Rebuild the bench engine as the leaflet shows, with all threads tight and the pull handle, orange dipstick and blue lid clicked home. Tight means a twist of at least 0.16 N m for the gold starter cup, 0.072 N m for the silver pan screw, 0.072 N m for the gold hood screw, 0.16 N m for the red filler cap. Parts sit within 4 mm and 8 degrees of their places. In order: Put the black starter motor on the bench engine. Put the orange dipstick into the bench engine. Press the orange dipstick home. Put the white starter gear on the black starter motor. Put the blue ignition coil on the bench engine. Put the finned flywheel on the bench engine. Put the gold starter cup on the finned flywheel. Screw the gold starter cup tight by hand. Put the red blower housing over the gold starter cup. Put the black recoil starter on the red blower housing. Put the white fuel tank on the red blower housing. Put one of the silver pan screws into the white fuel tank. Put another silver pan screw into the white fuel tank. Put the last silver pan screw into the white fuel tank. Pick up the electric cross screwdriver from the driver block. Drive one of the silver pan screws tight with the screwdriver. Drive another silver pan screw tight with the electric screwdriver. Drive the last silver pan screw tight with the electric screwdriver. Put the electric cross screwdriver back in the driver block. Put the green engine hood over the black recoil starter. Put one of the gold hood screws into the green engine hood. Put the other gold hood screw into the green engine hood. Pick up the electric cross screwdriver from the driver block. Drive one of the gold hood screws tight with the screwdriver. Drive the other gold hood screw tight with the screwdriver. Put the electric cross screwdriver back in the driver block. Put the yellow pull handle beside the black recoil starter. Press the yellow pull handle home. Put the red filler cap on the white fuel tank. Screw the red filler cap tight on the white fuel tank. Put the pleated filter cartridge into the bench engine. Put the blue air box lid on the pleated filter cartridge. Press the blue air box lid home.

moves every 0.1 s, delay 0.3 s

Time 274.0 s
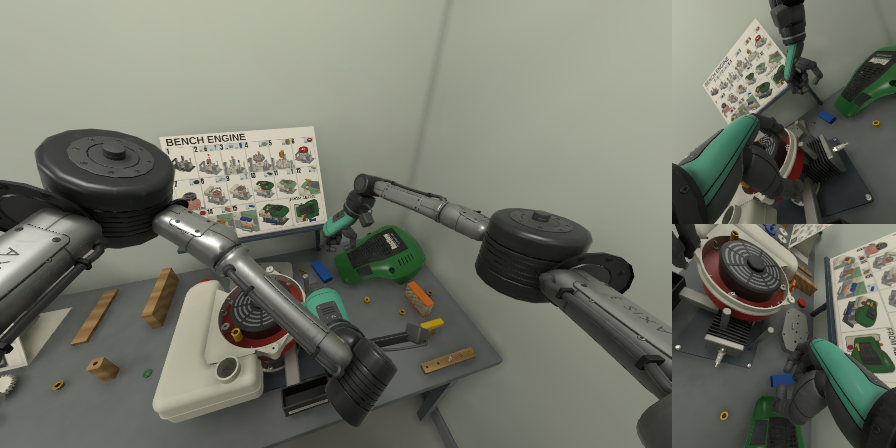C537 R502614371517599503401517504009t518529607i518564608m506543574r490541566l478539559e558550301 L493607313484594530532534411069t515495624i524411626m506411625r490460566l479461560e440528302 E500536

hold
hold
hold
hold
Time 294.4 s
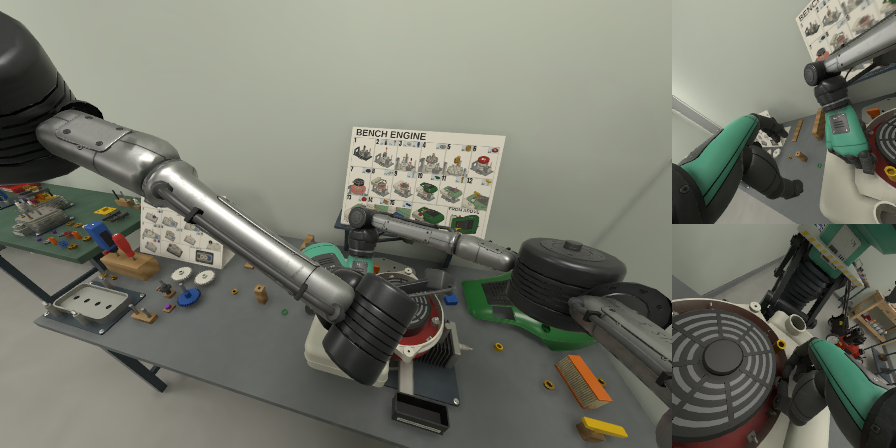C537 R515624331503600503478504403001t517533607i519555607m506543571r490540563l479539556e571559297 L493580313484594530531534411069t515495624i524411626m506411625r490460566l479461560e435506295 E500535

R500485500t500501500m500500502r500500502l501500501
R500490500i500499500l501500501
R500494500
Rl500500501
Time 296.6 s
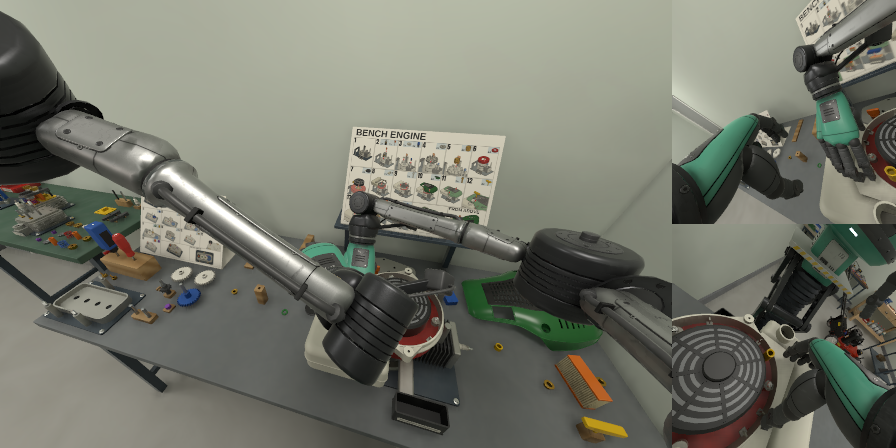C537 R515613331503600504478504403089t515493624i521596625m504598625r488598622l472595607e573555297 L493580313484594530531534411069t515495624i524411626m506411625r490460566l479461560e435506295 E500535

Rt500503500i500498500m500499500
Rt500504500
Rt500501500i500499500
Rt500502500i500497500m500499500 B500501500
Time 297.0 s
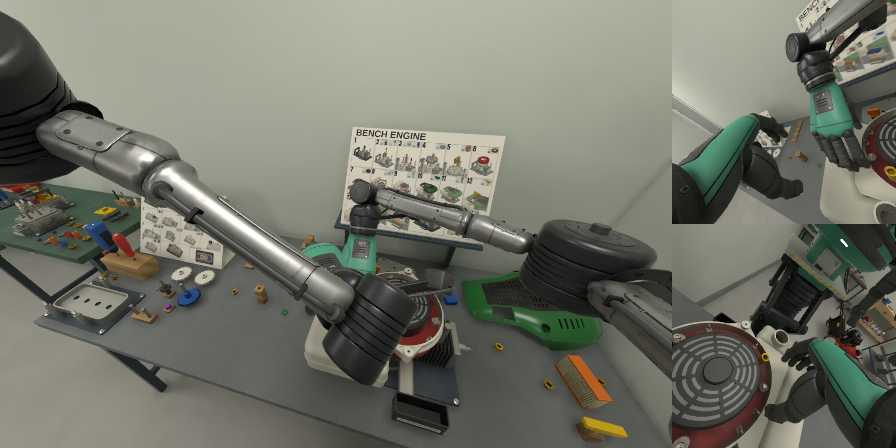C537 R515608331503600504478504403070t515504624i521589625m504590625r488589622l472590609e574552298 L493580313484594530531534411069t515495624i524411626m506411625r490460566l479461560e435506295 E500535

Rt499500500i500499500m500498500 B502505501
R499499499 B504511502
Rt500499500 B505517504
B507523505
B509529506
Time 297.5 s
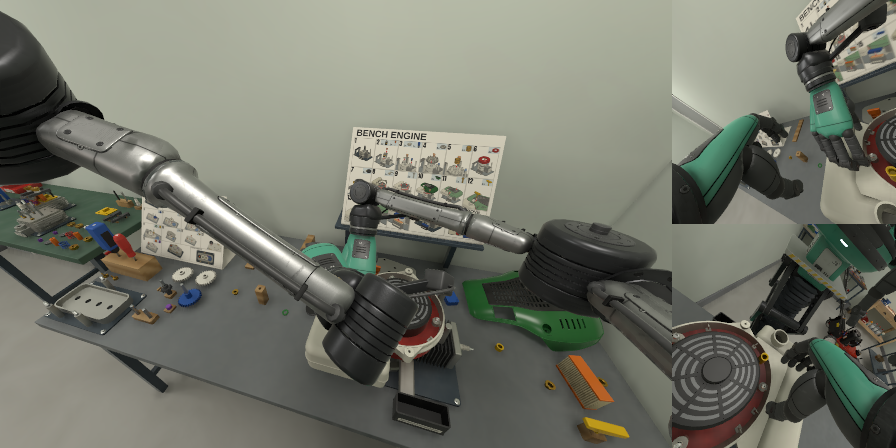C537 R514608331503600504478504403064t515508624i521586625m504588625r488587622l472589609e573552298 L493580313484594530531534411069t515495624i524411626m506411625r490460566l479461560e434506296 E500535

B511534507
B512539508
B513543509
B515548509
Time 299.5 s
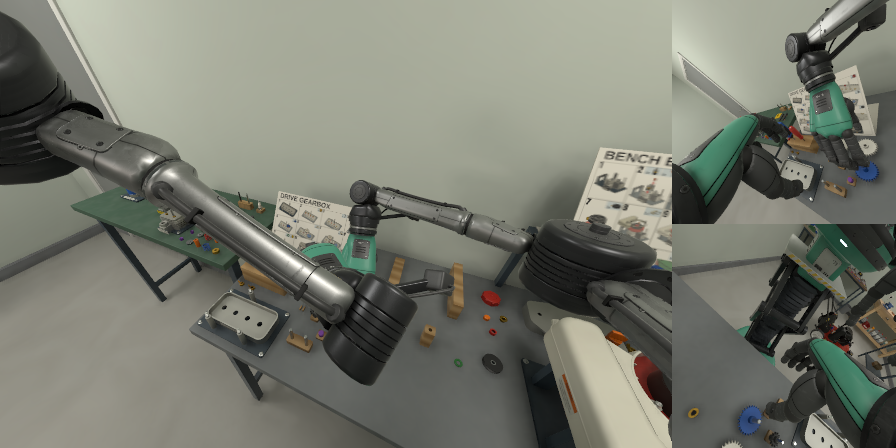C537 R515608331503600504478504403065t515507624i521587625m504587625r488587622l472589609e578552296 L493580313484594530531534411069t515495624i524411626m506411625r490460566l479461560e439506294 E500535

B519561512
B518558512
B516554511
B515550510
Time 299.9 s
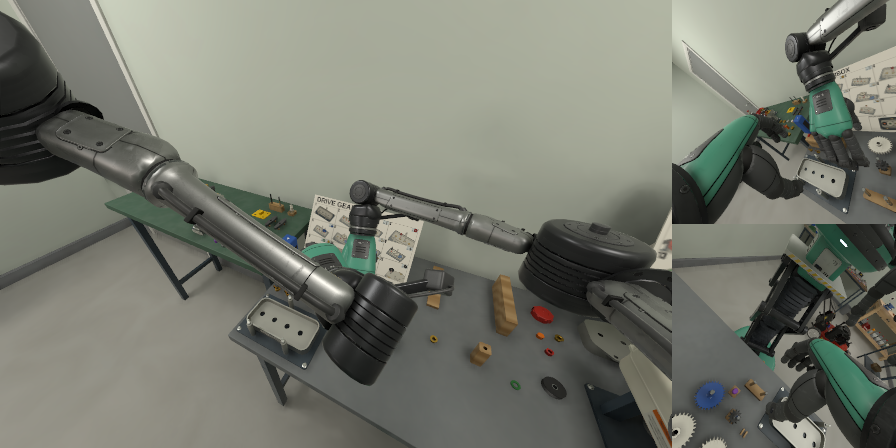C537 R515608331503600504478504403065t515507624i521587625m504587625r488587622l472589609e578552296 L494580313485594530532534411069t515495624i524411626m506411625r490460566l479461560e439506295 E500535

B514545509
B513541508
B511536507
B509530506
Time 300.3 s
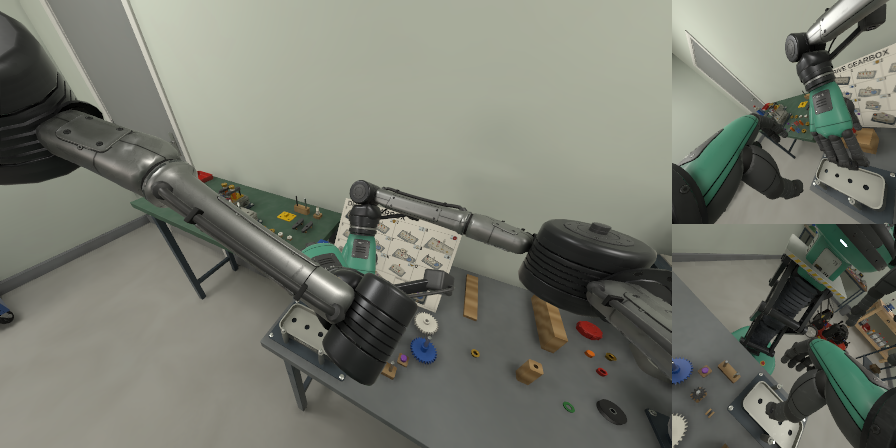C537 R515608331503600504478504403065t515507624i521587625m504587625r488587622l472589609e577552297 L494580313485594530532534411069t515495624i524411626m506411625r490460566l479461560e438506295 E500536

B508524506
B506519504
B504513503
B502507501
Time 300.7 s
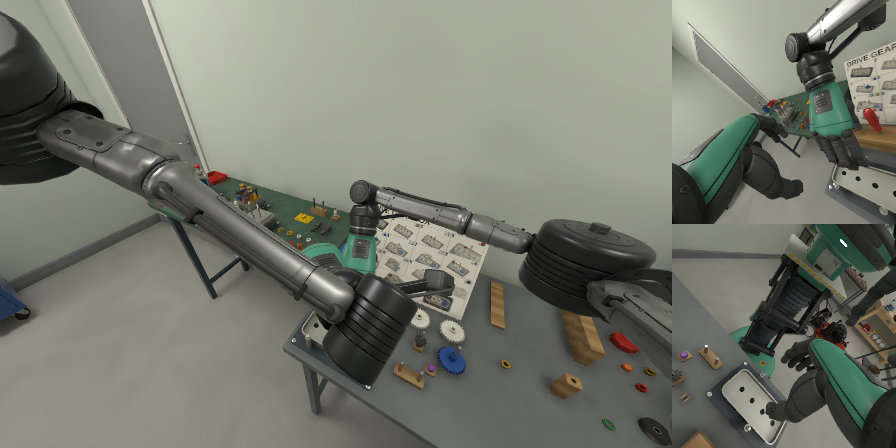C537 R515608331503600503478504403065t515507624i521587625m504587625r488587622l472589609e575552298 L494580313485594530532534411069t515495624i524411626m506411625r490460566l479461560e436506295 E500536

hold
hold
hold
hold
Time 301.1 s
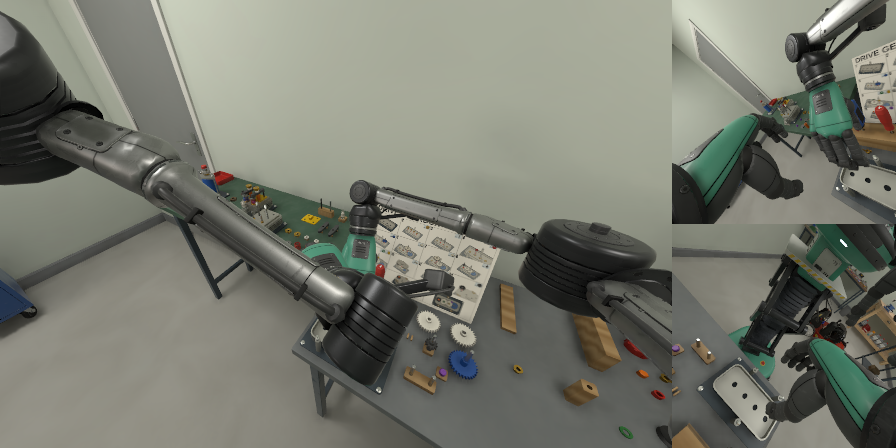C537 R515608331503600504478504403065t515507624i521587625m504587625r488587622l472589609e575552298 L494580313485594530532534411069t515495624i524411626m506411625r490460566l479461560e436506295 E500535

hold
hold
hold
hold
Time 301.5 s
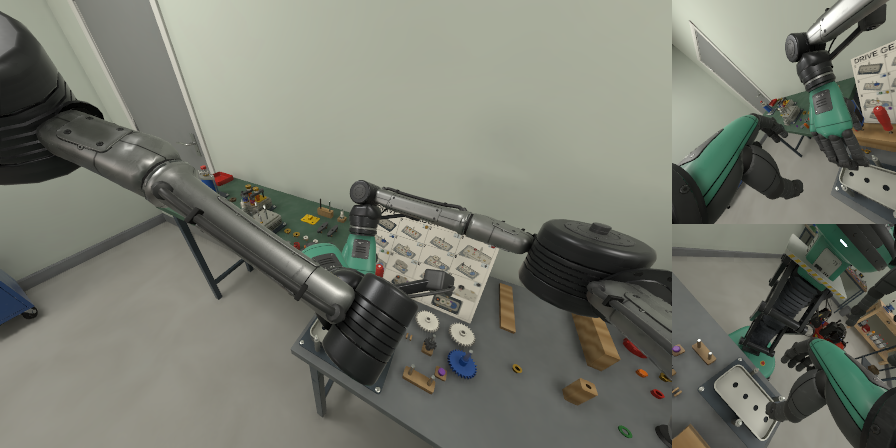C537 R514608331503600504478504403065t515507624i521587625m504587625r488587622l472589609e574552298 L493580313484594530531534411069t515495624i524411626m506411625r490460566l479461560e435506296 E500535

hold
R500500503500504500500
R500500507500508500500
R500500511500513500500
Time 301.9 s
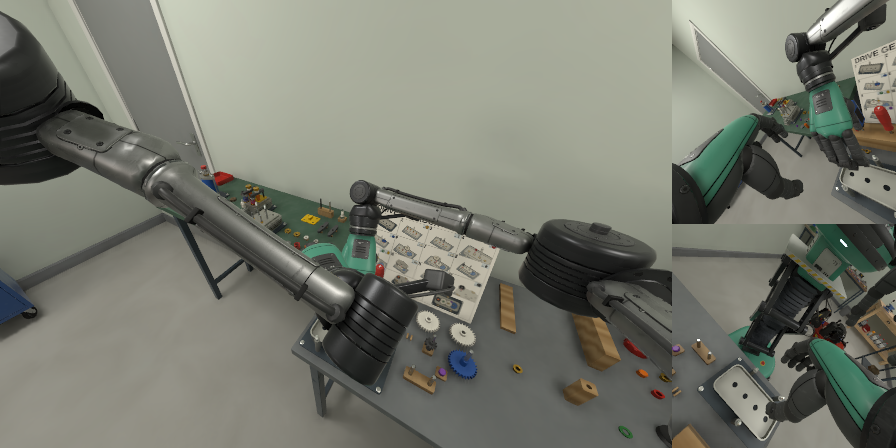C537 R515608331503600504478504403065t515507624i521587625m504587625r488587622l472589609e574552298 L493580313484594530531534411069t515495624i524411626m506411625r490460566l479461560e435506295 E500535

R500501514500517500500
R501501515500519501500
R501501516500519501500
R501501516500519500500
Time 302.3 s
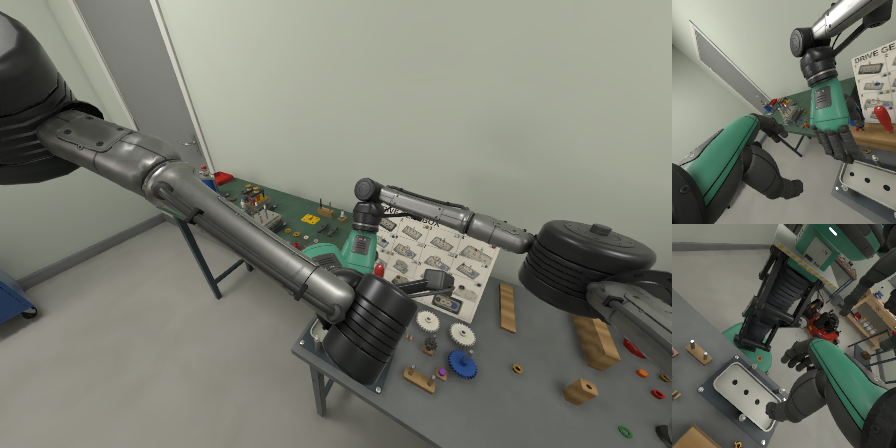C537 R515608334503600503467504406065t515507624i521587625m504587625r488587622l472589609e574553298 L493580313484594530531534411069t515495624i524411626m506411625r490460566l479461560e435506295 E500535

R500500516500518500500
R500500515500518500500
R501500515500519501500e505498499
R501500516500519501500
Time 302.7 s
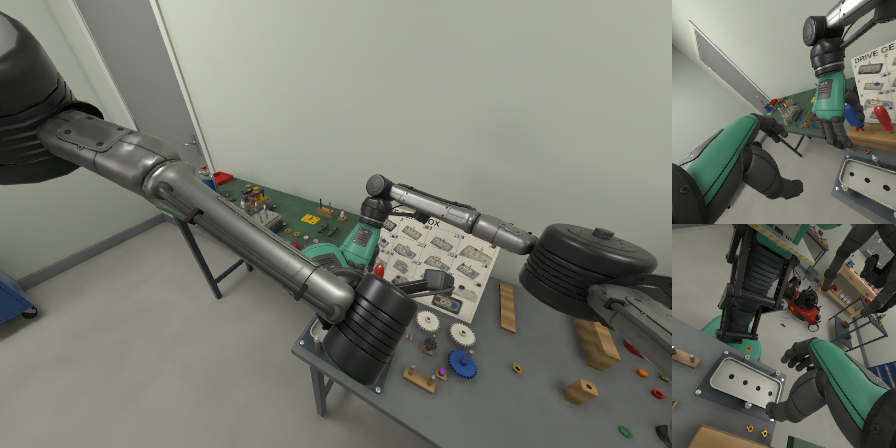C537 R515608341503600501440503420065t515507624i521587625m504587625r488587622l472589609e575554297 L493580313484594530531534411069t515495624i524411626m506411625r490460566l479461560e435506295 E500535

R502500516501519500500
R501501515501519500500
R500500515500519501500
R500500516500518501500
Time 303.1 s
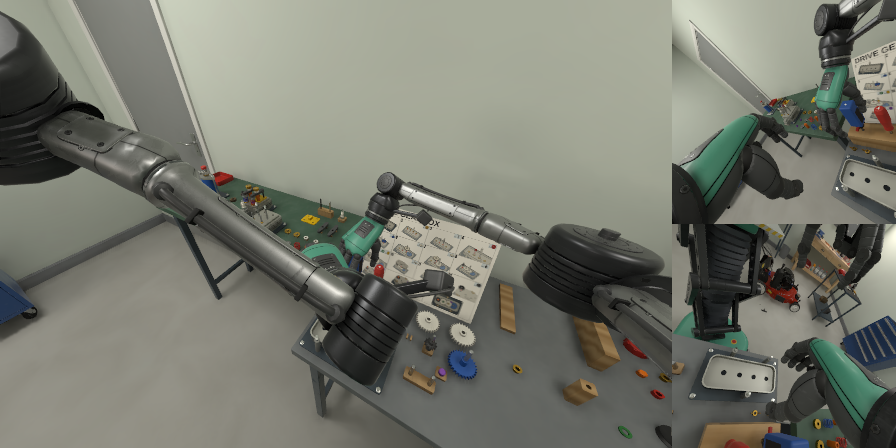C537 R515609347503600500422502437065t515507624i521587625m504587625r488587622l472589609e576554297 L493580313485594530532534411069t515495624i524411626m506411625r490460566l479461560e435506295 E500535

R501500516501518500500
R501500515501519500500
R501500515500519501500
R501501515500519501500e506498499
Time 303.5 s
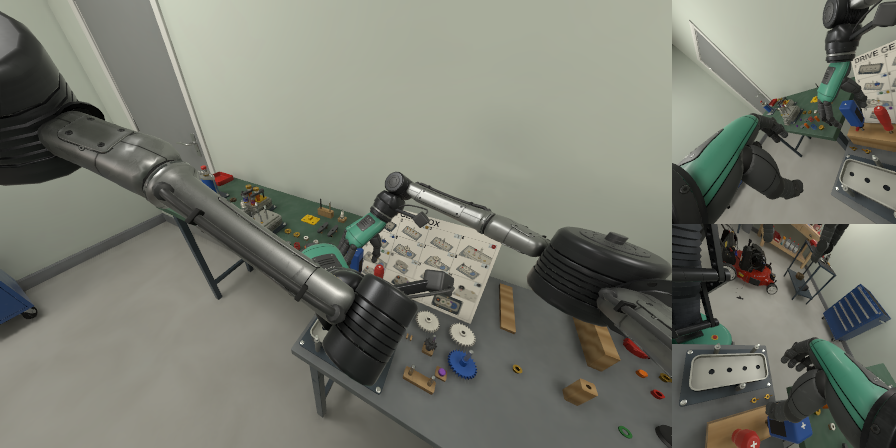C537 R515609354502600499408502461065t515507624i521587625m504587625r488587622l472589609e577554296 L493580313484594530531534411069t515495624i524411626m506411625r490460566l479461560e435506295 E500535

R501501516501519500500
R501501516501518500500
R500500516501518501500
R500501515501519501500
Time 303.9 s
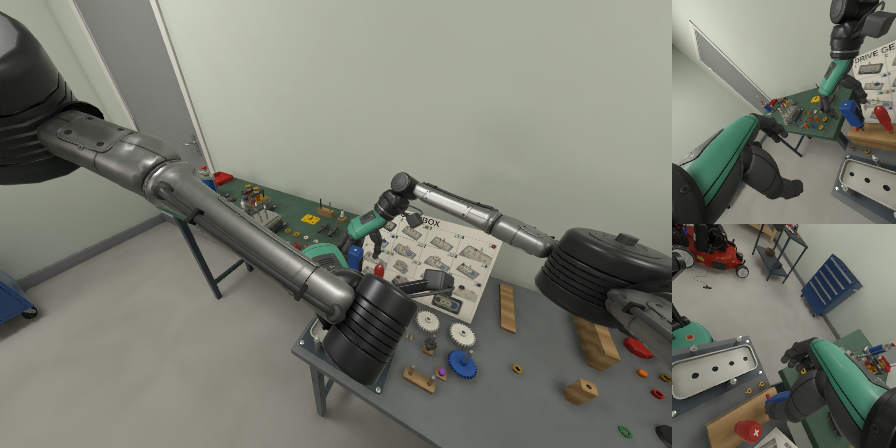C537 R516609361501600499400501492065t515507624i521587625m504587625r488587622l472589609e580554296 L493580313484594530531534411069t515495624i524411626m506411625r490460566l479461560e435506295 E500535

R500501515501519500500
R501502515501519500500
R501502515501518500500
R500502514500517500500
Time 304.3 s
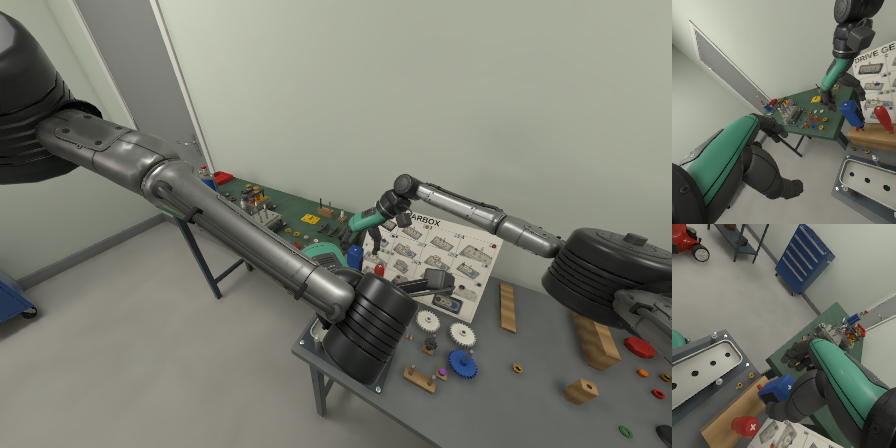C537 R516609368500600499402501519065t515507624i521587625m504587625r488587622l472589609e581554295 L493580313484594530531534411069t515495624i524411626m506411625r490460566l479461560e435506295 E500535

R499502512500515500500e499495501
R500501509501511500500e500495501
R500501505501507500500e501497500
hold
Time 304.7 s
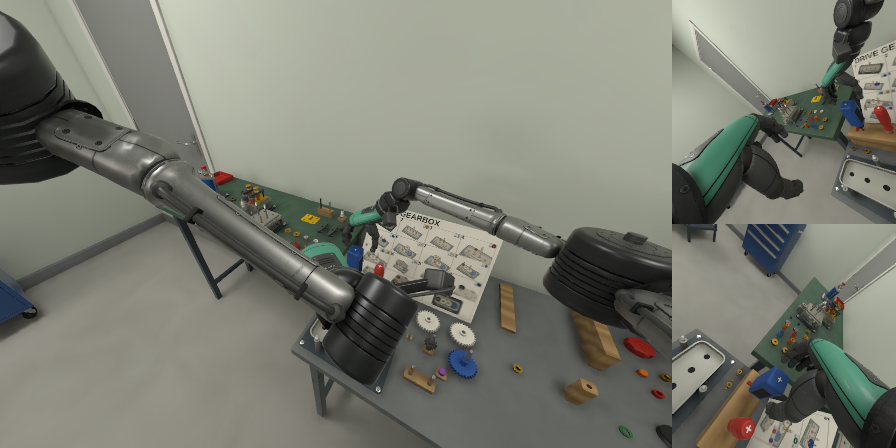C537 R516610374500600499409501541065t515507624i521587625m504587625r488587622l472589609e581553295 L493580313484594530531534411069t515495624i524411626m506411625r490460566l479461560e435506295 E500535

R500500500
hold
hold
hold
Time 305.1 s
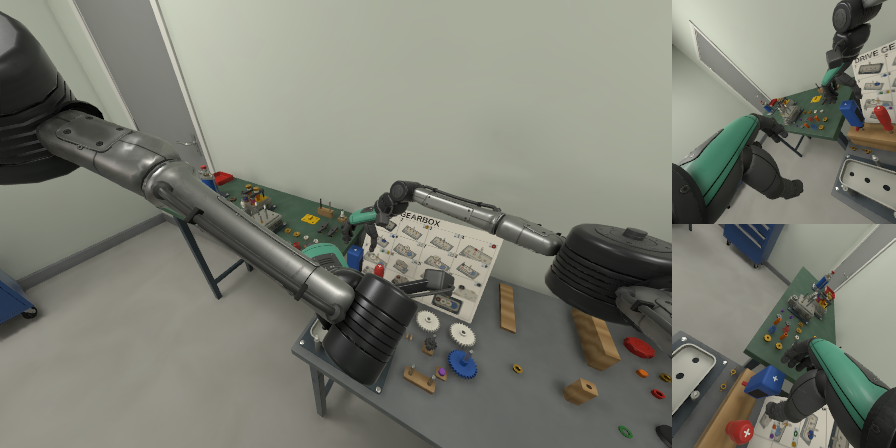C537 R516611376500600500414500552065t515507624i521587625m504587625r488587622l472589609e581552295 L493580313484594530531534411069t515495624i524411626m506411625r490460566l479461560e435506295 E500535

R495505501
R490512501
R491519500
R495524500
R498526500
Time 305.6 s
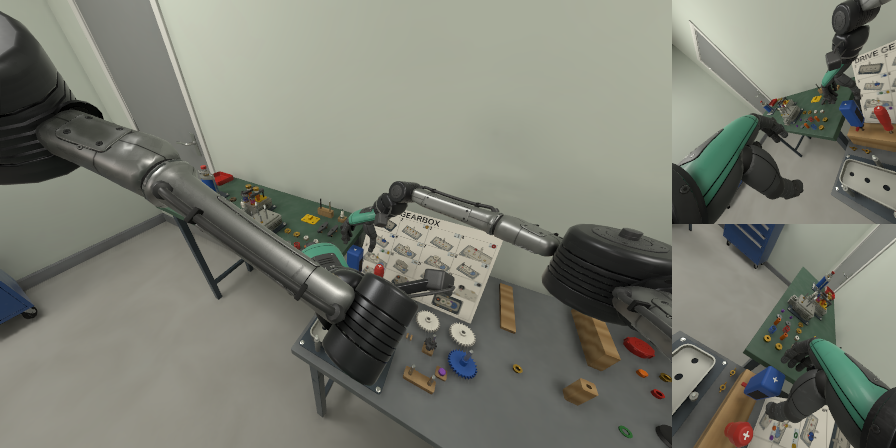C537 R515612377500600500414500551065t515507624i521587625m504587625r488587622l472589609e581552296 L493580313484594530531534411069t515495624i524411626m506411625r490460566l479461560e435506295 E500535

R500525500t500503500i500497500m500497500r500497500l500496500
R501520500t500505500i500495500m500495500r500495500l500493500
R500514499m500495500
R500508499t500505500i500495500m500495500r500495500l500494500
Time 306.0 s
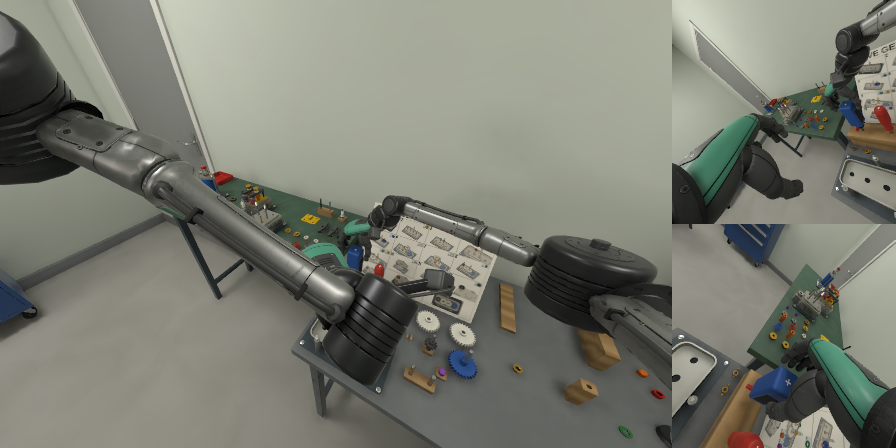C537 R513621377500600500414500551065t515507624i521587625m504587625r488587622l472589609e577557296 L493580313484594530531534411069t515495624i524411626m506411625r490460566l479461560e435506295 E500535

R500503500t500504500i500495500m500495500r500495500l500494500
Rt500504500i500495500m500495500r500495500l500494500
Rt500504500i500495500m500495500r500495500l500494500
Rt500504500i500495500m500495500r500495500l500494500
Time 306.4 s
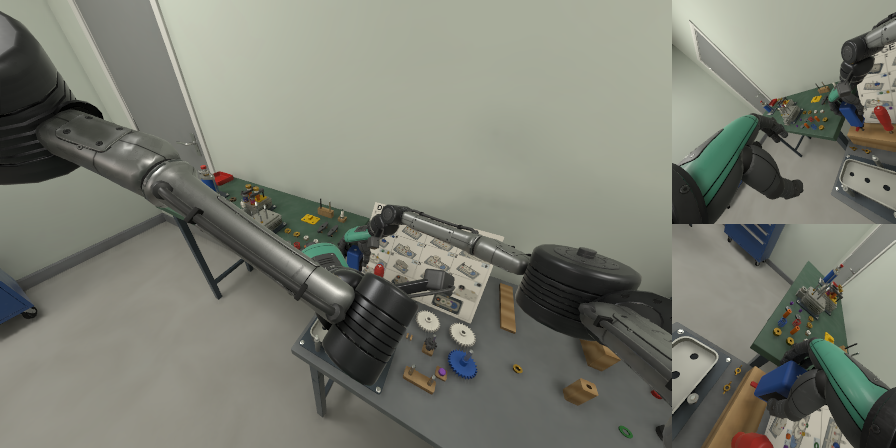C537 R513628377500600500414500551055t515512624i521581625m504582626r488582622l472582609e575561295 L493580313484594530531534411069t515495624i524411626m506411625r490460566l479461560e435506295 E500535

Rt500504500i500495500m500495500r500495500l501494500
Rt500504500i500495500m500495500r500495500l501494500
Rt500501500i500495500m500494500r500495500l500495500
Rt500508499i500496499m500498499r500494500l500499500
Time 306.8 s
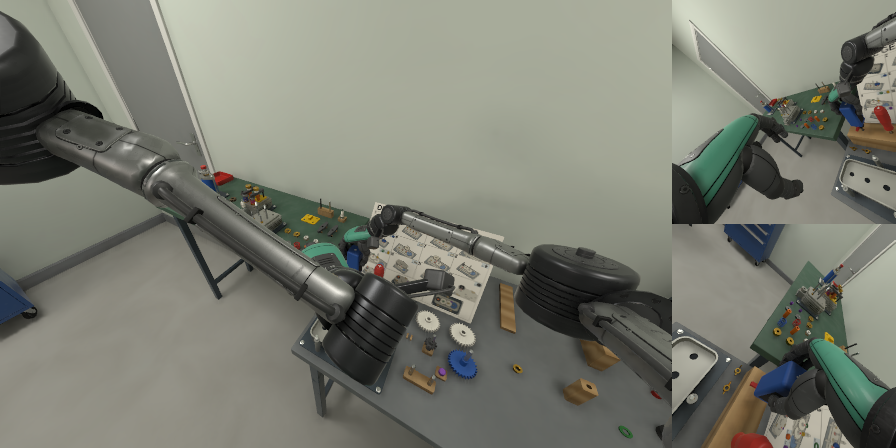C537 R513628377500600500414500551044t515517624i521575625m504575626r488576622l472574609e575561295 L493580313484594530531534411069t515495624i524411626m506411625r490460566l479461560e435506295 E500535

Rt502528493i499487497m500494498
Rt504546482i499479493m500490496r500494499
Rt505549478i499475491m500487495r500492498
Rt505549478i500472491m500485495l500499500
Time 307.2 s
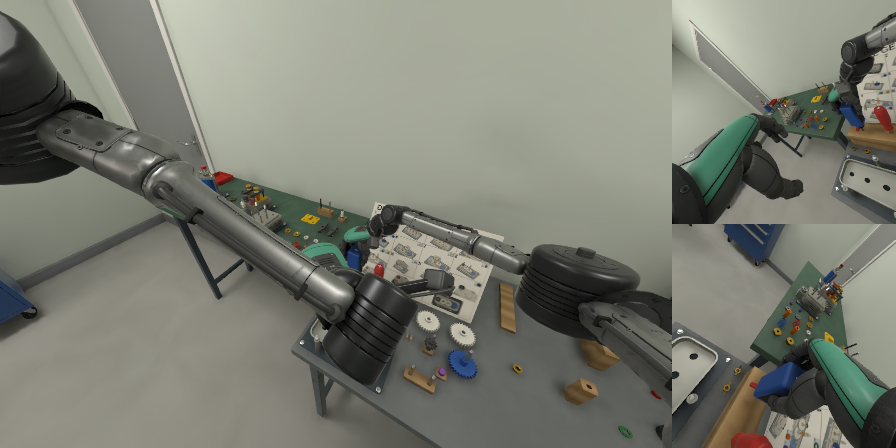C537 R513628377500600500414500551039t515517625i521571625m504571626r488570622l472568609e575561295 L493580313484594530531534411069t515495624i524411626m506411625r490460566l479461560e435506295 E500535

Ri500471490l500497500
R500498499t503547478m501484495r501492498
R500489500
R500477500
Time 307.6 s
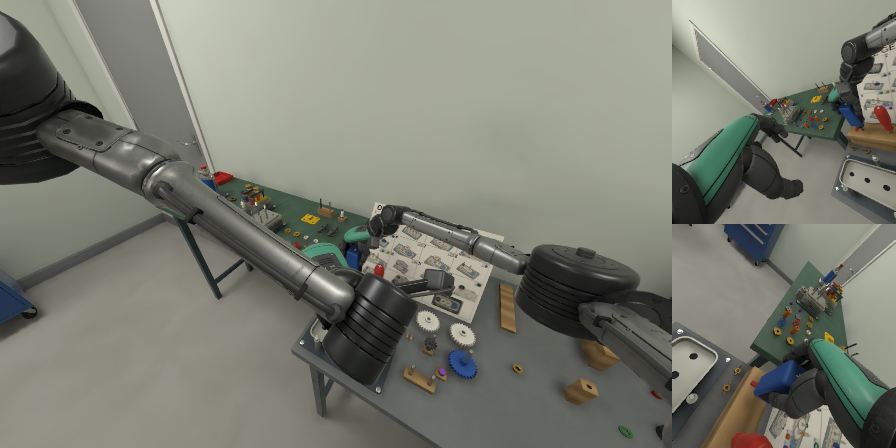C537 R513628377500600500414500551035t517521624i521572626m504571625r487569622l472569609e575561295 L493580313484594530531534411069t515495624i524411626m506411625r490460566l479461560e435506295 E500535

R500461500e511479502
R500449500500501501500e512474503
R504444501500505501500e515473501
R509446501500510500500e517475498
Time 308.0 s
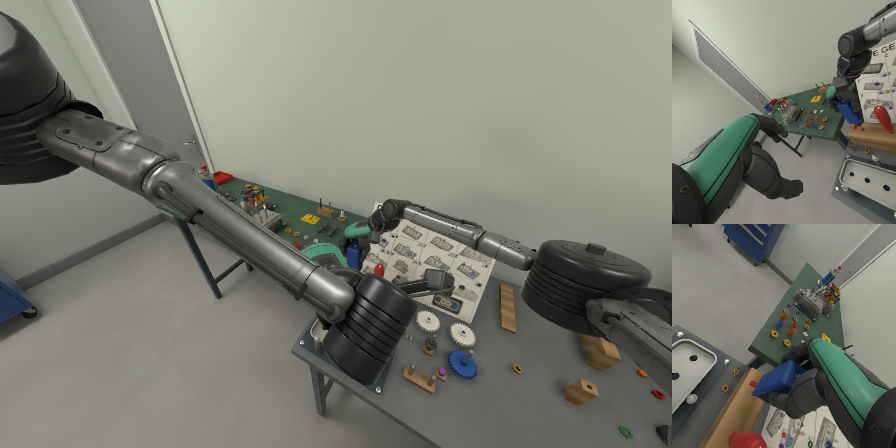C537 R513622377500600500414500551035t517521624i522571626m504571626r487569622l472566609e576559295 L493580313484594530531534411069t515495624i524411626m506411625r490460566l479461560e435506295 E500535

R516449503500515499500e519474495
R522450504500517500500e519473494
R527454504499518500500e519476491
R528454504500518500500e517476491
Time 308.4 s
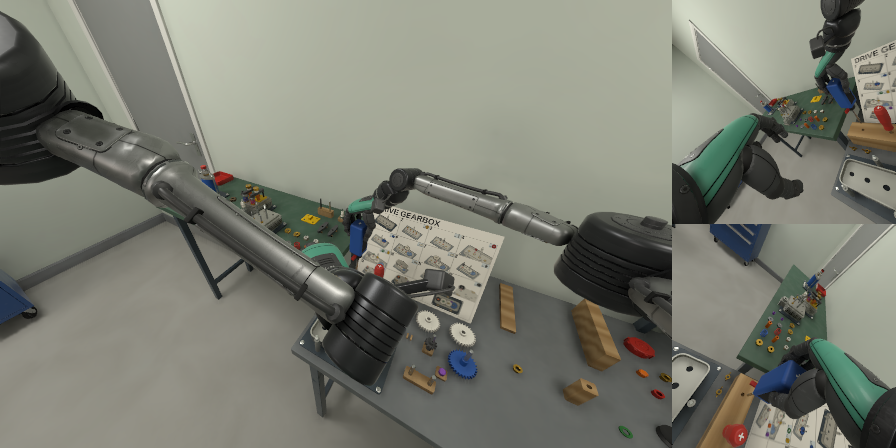C537 R516600377500600500420500560035t517521624i522571626m504571626r487569622l472566609e583548295 L493580313484594530531534411069t515495624i524411626m506411625r490460566l479461560e435506295 E500535

R529454504500519500500e516477490
R530455504500519500500e512477493
R531456505500518500500t502547478m500484494r501491497
R531456505500518500500
